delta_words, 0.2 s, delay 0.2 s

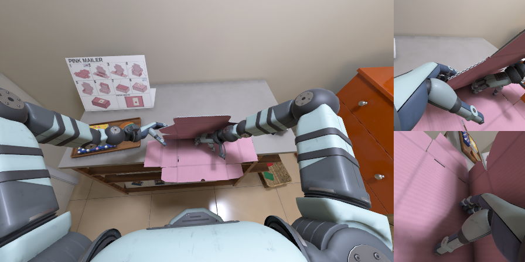R 43 680 357, -4 100 1, -91 -3 40, 81, tips 13 -11 103, 18 89 104, 3 90 105, -11 90 102. L -128 533 337, 85 49 -19, -11 -20 -97, 81, tips 13 11 103, 17 -80 106, 4 -90 105, -11 -90 102. Base. Head -4 56. Camera 1493, 0 83 56, 100 0 0

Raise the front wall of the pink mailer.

R right 1 down 6 near 1 tipright 1t501503501i500500500m499501500 L right 1 down 2 away 2 tipaway 0t500500500i500503501m500500501r500501500 B500500500
